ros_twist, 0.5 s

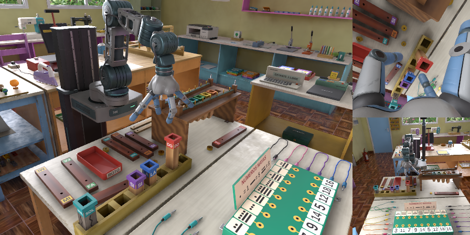R 552 -64 248, 0 2 -100, 95 -30 0, 60, tips 0 -40 158, 124 0 138, 0 40 158, -124 0 138. Base. Camera 1121 -672 642, -58 69 -44, 75 66 5

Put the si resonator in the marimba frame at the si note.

twist: {linear: {x: 0.074, y: -0.227, z: -0.060}, angular: {x: -0.02, y: 0.01, z: -0.03}}
gripper: {position: 0.060}
thumb: {thumb_x: 0.000, thumb_y: 0.000, thumb_z: 0.000}
index: {index_x: 0.000, index_y: 0.000, index_z: 0.000}
middle: {middle_x: 0.000, middle_y: 0.000, middle_z: 0.000}
ring: {ring_x: 0.000, ring_y: 0.000, ring_z: 0.000}
cmd_vel: {linear: {x: 0.000, y: 0.000}, angular: {z: 0.000}}
